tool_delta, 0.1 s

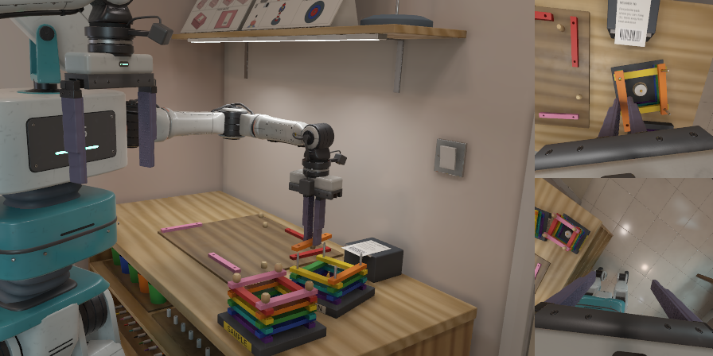R -224 166 765, 0 100 0, -49 0 -87, 128. L 126 437 1225, 0 100 1, 74 0 -67, 17. Base. Camera 572, 1 23 97, 100 -3 0

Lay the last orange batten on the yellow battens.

R500500500 L499499507500500500483
